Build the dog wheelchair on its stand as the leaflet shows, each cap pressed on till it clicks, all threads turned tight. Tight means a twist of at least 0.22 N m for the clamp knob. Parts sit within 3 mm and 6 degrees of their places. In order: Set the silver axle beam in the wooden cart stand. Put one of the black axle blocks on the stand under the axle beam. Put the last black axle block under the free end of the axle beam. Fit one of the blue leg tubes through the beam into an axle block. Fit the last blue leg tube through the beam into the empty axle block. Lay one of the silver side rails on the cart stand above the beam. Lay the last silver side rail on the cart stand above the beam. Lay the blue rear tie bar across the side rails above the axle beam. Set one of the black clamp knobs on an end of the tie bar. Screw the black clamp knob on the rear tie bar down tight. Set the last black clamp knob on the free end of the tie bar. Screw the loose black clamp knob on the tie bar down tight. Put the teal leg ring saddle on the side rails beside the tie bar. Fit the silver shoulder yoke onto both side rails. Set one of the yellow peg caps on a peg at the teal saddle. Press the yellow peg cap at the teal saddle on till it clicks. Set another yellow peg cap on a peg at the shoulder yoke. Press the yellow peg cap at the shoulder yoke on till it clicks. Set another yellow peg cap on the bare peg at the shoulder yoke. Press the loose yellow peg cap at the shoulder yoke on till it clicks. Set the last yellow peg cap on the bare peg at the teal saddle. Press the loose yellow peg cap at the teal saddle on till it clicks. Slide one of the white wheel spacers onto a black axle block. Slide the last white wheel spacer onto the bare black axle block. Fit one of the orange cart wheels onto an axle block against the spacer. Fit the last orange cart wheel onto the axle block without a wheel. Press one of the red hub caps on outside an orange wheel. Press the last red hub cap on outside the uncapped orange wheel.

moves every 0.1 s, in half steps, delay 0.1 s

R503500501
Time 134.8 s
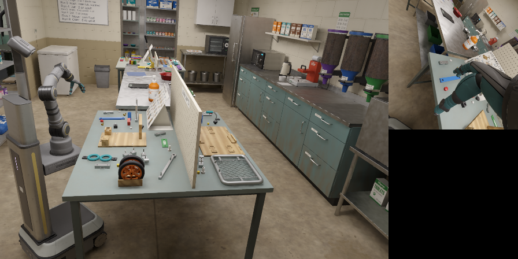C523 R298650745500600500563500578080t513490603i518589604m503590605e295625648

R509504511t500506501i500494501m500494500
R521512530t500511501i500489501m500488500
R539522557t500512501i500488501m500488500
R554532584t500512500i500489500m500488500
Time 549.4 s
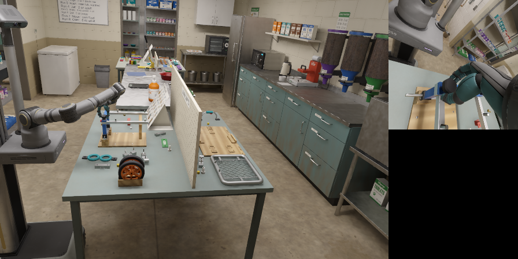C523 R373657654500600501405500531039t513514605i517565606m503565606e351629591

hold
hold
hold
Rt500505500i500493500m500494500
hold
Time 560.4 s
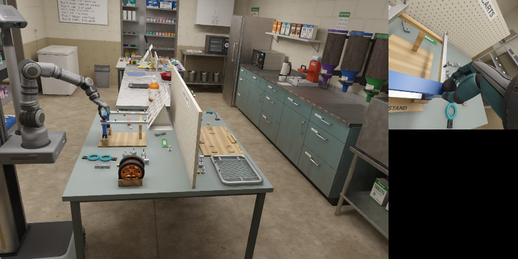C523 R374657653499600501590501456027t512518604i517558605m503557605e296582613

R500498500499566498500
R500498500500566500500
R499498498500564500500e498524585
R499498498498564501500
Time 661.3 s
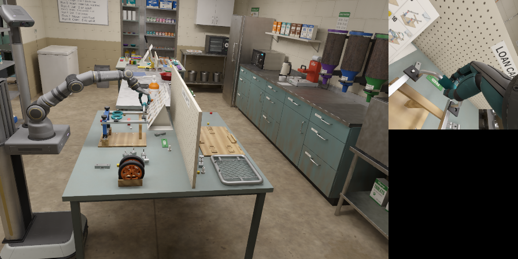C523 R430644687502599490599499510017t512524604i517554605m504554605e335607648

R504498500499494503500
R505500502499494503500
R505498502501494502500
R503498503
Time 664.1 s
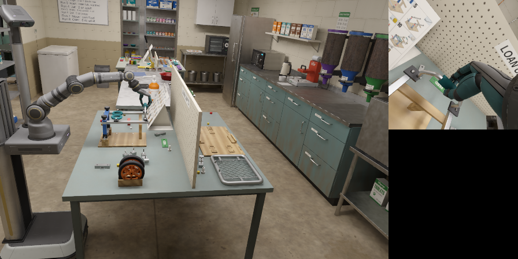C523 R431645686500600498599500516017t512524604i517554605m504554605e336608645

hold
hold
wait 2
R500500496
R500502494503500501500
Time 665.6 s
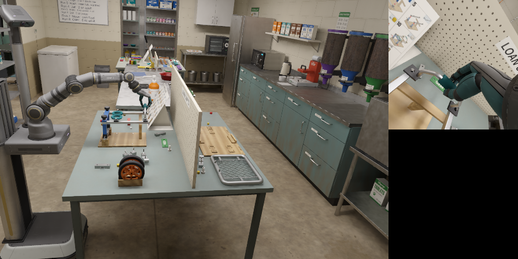C523 R432647685500600500599500516017t513524604i517554605m504554605e336607643

hold
hold
R501502497
R500502500497500499500
hold
R501502502496500500500
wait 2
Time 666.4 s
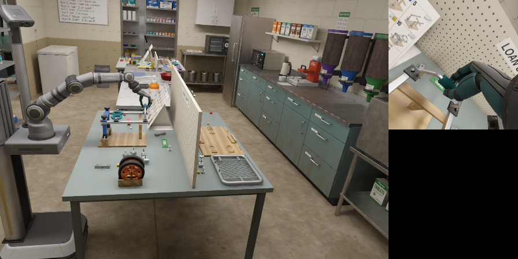C523 R432647685500600498599500516017t513524604i517554605m504554605e336608644

hold
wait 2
Rt500507498i500495499m500498499
Rt501500500i500499500m500499500
Rt500499500i500501500m500501500
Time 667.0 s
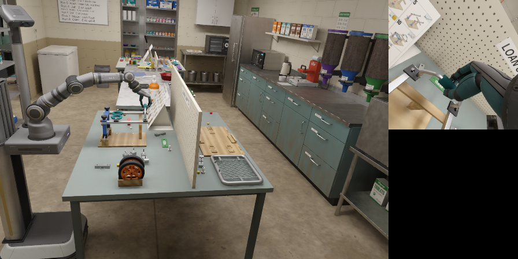C523 R432647685500600498599500516018t513524604i517554606m504555605e336608644

Rt500499500i500502500m500502500
Rt500499500i500503500m500503500
Rt500498500i500503500m500503500
Rt500493500i500507500m500507500
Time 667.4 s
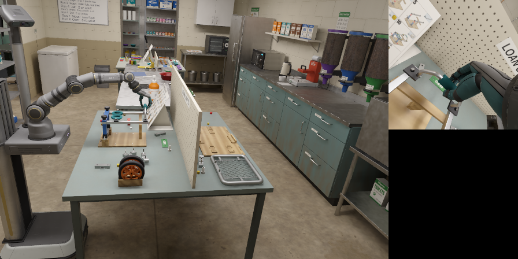C523 R432647685500600498599500516023t513522605i517557606m504557605e336608644

hold
hold
hold
hold
hold
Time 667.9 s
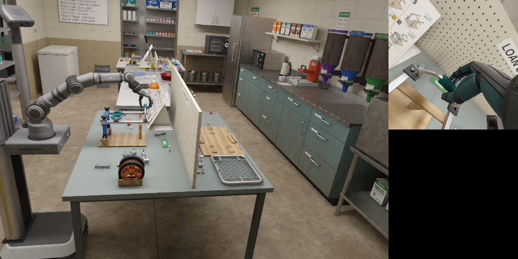C523 R432647685500600498599500516035t513515605i517563606m504563605e336608644

R499486498
R497464499
R490444487500504500500
R479438465500512500500
R471446430500528500500
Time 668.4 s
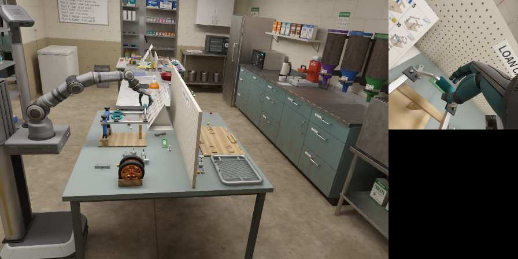C523 R431643685500600498599500515035t513515605i517563606m504563605e336608645

R466466393502548499500
R464484367502564499500
R465494352503572501500e445446460
R465498348501574502500e452458468
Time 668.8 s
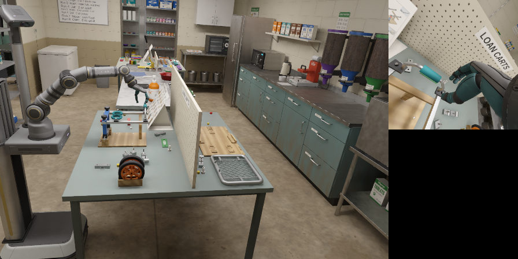C523 R426636668500600499599500488035t513515605i517563606m504563605e326596638

R464500346501574502500e461468473
R465500348500574500500e466478480
R465500348500574500500e474484480
R465498348500574500500
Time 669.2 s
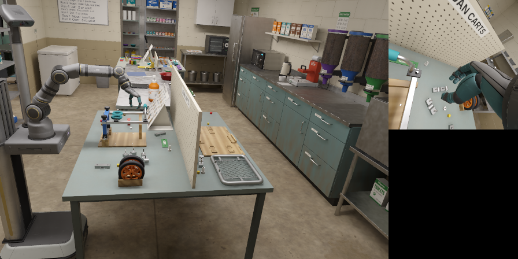C523 R420636643499600500586500448035t513515605i517563606m504563605e320592634

R465498348500574500500
R465500348500574500500
R465500348500574500500
R467506351499574498500
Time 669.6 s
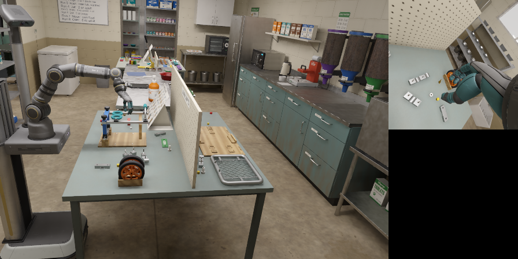C523 R414636618500600500557501418035t513515605i517563606m504563605e319591631

R468518360499574498500
R473550383498562501500
R482590421
R491624456498518501500
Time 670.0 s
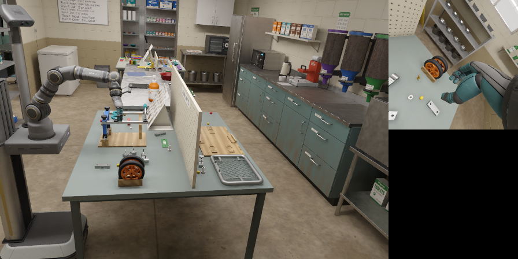C523 R410639598500600501524500403035t513515605i517563606m504563605e322593628

R495644483
R498652494
R500656500e531528491
R500650500
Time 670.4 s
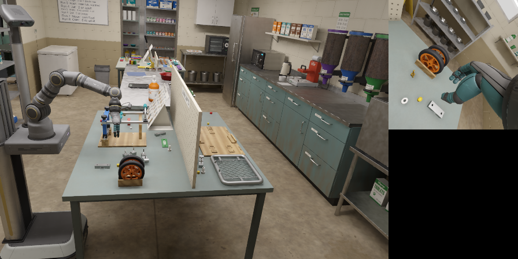C523 R409660592500600500516500401035t513515605i517563606m504563605e326596627

R500640500
R501616502
R501586502
R500552500
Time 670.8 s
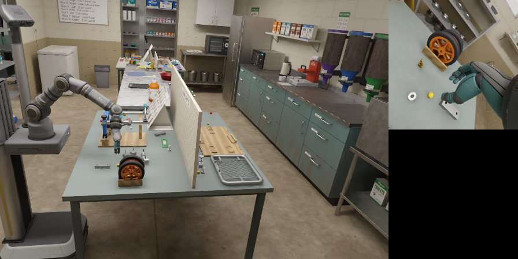C523 R409686593500600500516500401035t513515605i517563606m504563605e333603626

R499526498
hold
hold
hold
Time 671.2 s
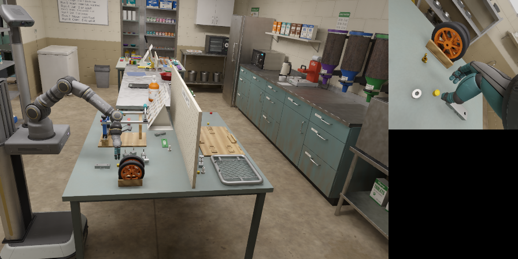C523 R409691592500600500517500401035t513515605i517563606m504563605e334604626

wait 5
R500520500t500503500i500498500
R499540503t500507499i500496499m500498500
R499556503t500503500i500497500
R501558502t500503500i500498500m500499500
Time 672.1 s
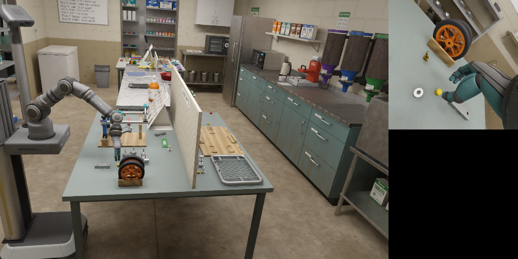C523 R409696593500600500517500401028t513520604i517560605m504562605e336606626

R500552500t500506499i500495499m500498499
R499546498t500499500i501500500m500498500
R500532500i500501500
hold
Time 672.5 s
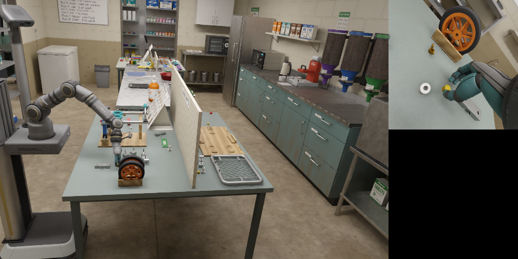C523 R408704593500600500516500401026t513521604i518558605m504560605e339610627

R500506500i500501500
hold
hold
Rt500505500i500496500m500495500
hold
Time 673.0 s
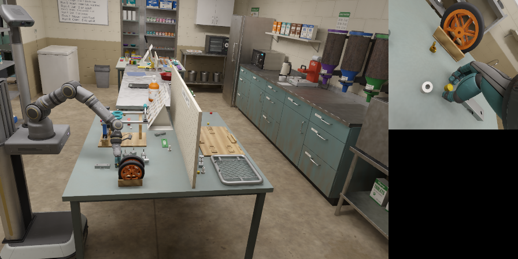C523 R408705593500600500517500401028t513519604i518559605m504560605e339610627

Rt500505500i500495500m500495500
Rt500504500i500495500m500495500
Rt500504500i500495500m500495500
Rt500504500i500495500m500495500
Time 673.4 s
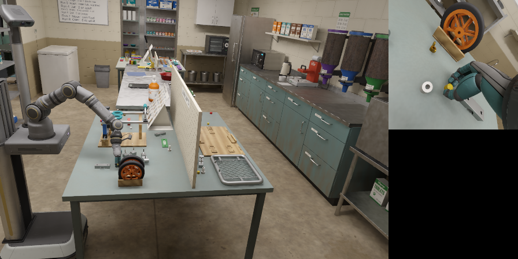C523 R408705593500600500517500401015t513525604i518553605m504553605e339610627

Rt500504500i500495500m500495500
Rt500501500i500499500m500499500
Rt500505498i500498499m500499499
Rt501510497i500495498m500498498
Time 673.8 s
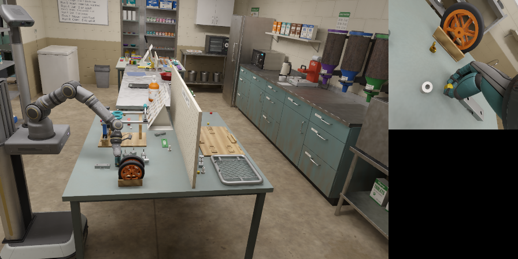C523 R408704593500600500517500401011t513526605i518550606m504550606e339610627

Rt501511496i499494497m500497498
Rt501510497
Ri499493498m500496499
Rt500506498i500496499m500497499
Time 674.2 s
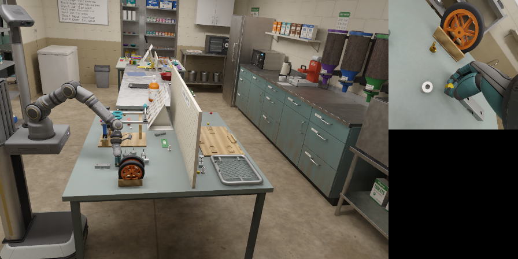C523 R408705593500600500517500401009t513528604i518550605m504550605e339610627

hold
hold
R500476500
R500452500
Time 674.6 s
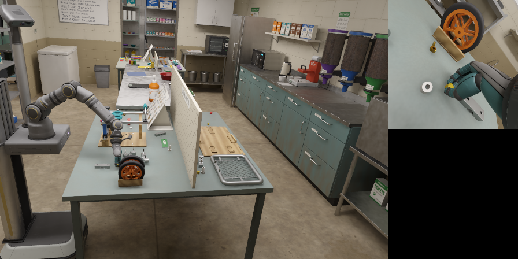C523 R408704593500600500517500401009t513528604i518549605m503550605e339610627

R500426500
R499408498
R500388500
R500370500e454452493
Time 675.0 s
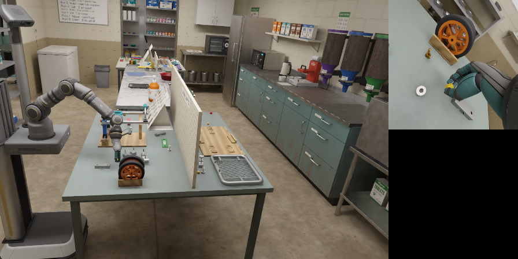C523 R409693593500600500517500401009t513528604i518549605m503550605e334604627

R500360500
R497354499
R497354503
R495360513501496502500
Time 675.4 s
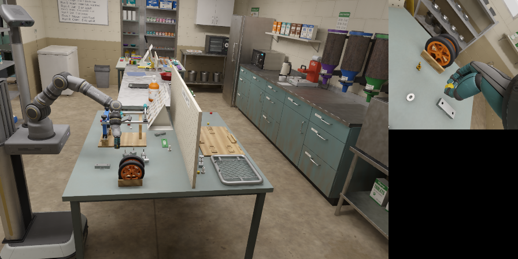C523 R409673593500600500517500401009t513528604i518549605m503550605e328598626

R490386534501478502500t500508498i499495499m500497499
R485420558501458502500t500507498
R478454583500438500500i500496499
R473478598500428500500
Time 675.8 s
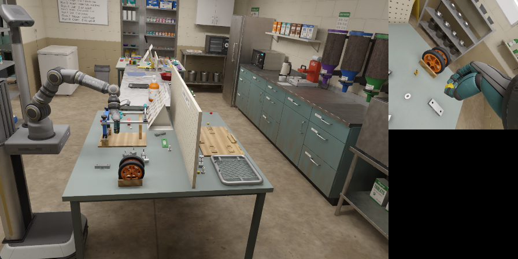C523 R407652599500600500530500405009t513528604i517549605m503550605e317590628

R471492607500424500500
R470498610500422500500
R469500613500422500500
R469500613501420502500i499495498
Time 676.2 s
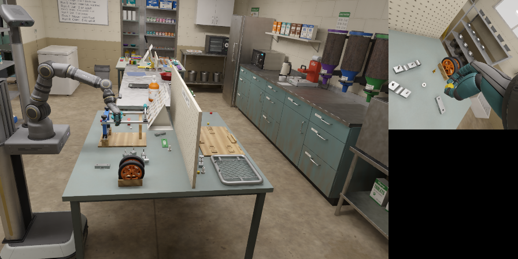C523 R402650616500600500567500426009t513528604i518549605m503550605e304584632

R469500613501420502500t500509498i499494498m501496498
R470500610503420501500t500510497
R471500612502422499500
R472500609502422499500
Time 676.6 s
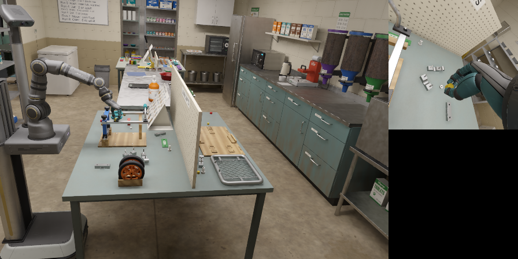C523 R397650635500600500593500463009t513528604i518549605m504550605e295582634

R473500602500424500500
R477502590500428500500
R482504570500444500500
R487506553501464502500
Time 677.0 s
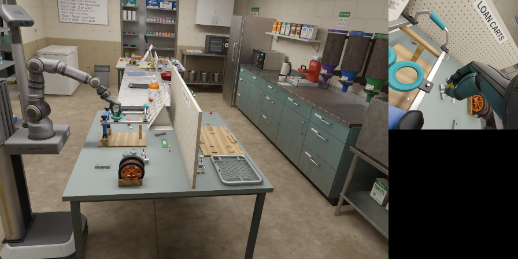C523 R392651651500600500600500505009t513528604i518549605m504550605e291582635

R491504532501482502500t500508498i500495498
Rt500506499i500496499m500497499
Rt500506498
Rt500507498
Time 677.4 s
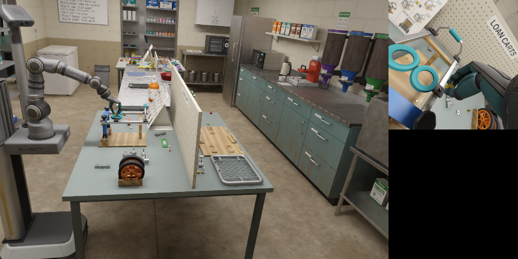C523 R390651657500600500599500516009t512528605i518549605m504550605e291582635

R502500499
hold
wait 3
R502502499
R502508499
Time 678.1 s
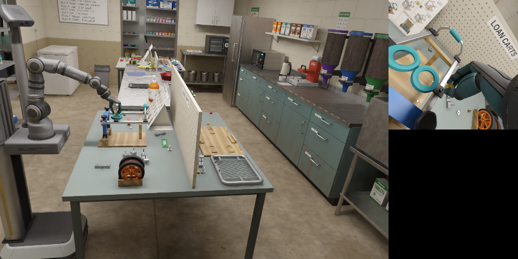C523 R390651657499600500599501516009t512528604i518549605m504550605e291582635

R502512499502500499500
R502514499
R502514499
R502516499
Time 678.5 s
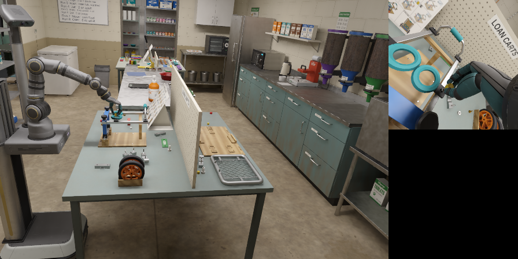C523 R391653657500600501599500516009t512528604i518549605m504550605e292582635

R502516499
R502516499
R502514499
R502514499
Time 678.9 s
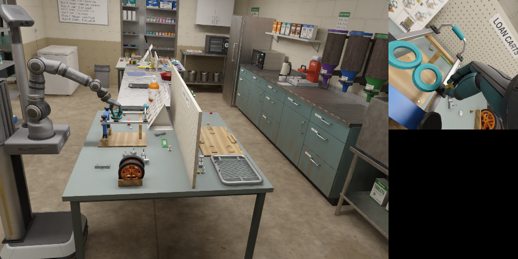C523 R391656657500600501599500516009t512528604i518549605m504550605e293582635

R500514500
R500516500
R499516498
R501516497
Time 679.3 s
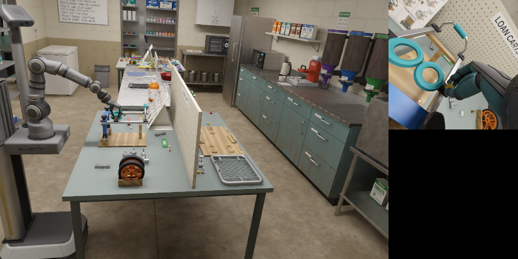C523 R390658657500600501599500516009t512528604i518549605m504550605e294582635

R502512499
R502506499t501507498i499496498
R502500499t502508498i499495498
hold
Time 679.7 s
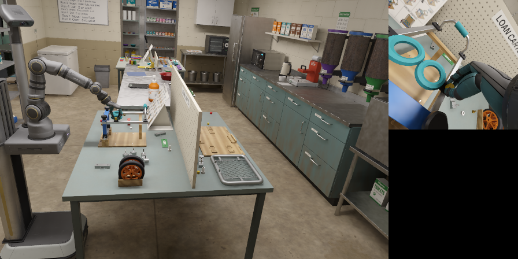C523 R391659657500600501599500516009t512528604i518549605m504550605e294582635

Rm500497499
hold
hold
hold
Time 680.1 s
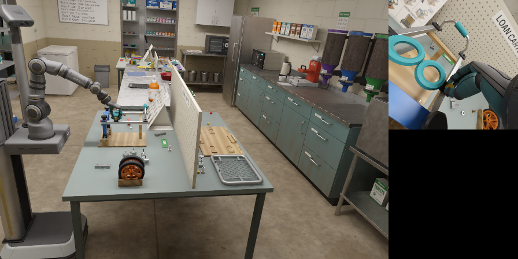C523 R391659657500600501599500516008t513528604i517549605m504549605e294582635

Rt500507498i500496499m500498499
Rt500502500i500499500m500499500
Rt500499500i500501500m500501500
Rt500499500i500501500m500502500
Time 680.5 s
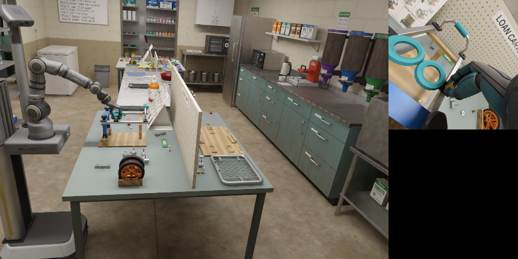C523 R391659657500600501599500516010t513527605i518549605m503550605e294582635

Rt500498500i500502500m500502500
Rt500498500i500503500m500503500
Rt500495500i500506500m500506500
Rt500494500i500508500m500507500
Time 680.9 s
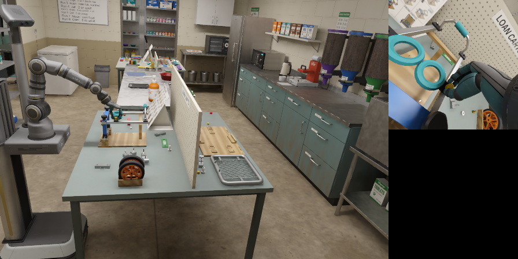C523 R391659657500600501599500516015t513525605i518552605m503553605e294582635

Rm500506500
hold
hold
hold
R502496499
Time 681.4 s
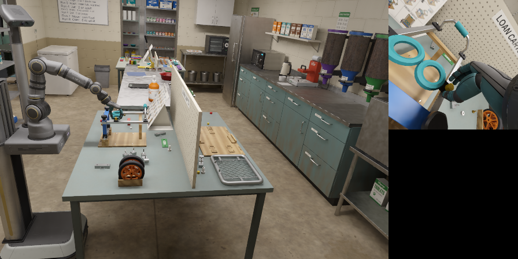C523 R391659657500600501599500516027t513520605i518559605m503560605e294582635

R500486500
R502474499
R512472497
R524478496
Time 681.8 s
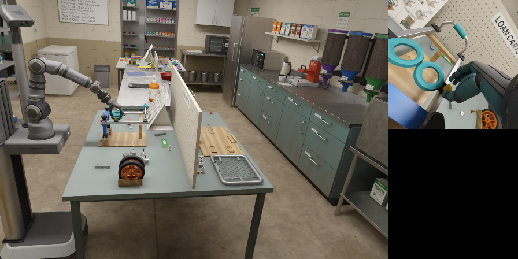C523 R391657657500600501599500516027t513520605i518559605m503560605e294582635

R533488497
R536496498
R528498499
hold
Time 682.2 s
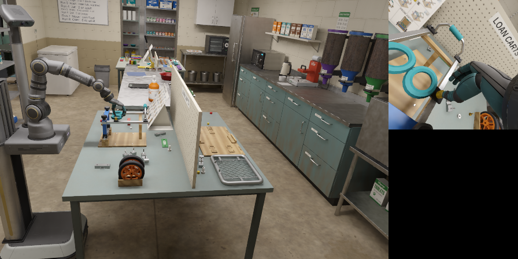C523 R396655657500600501599500516027t513520605i518559605m503560605e298583635

hold
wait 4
R499500498
R499502498
R499504498
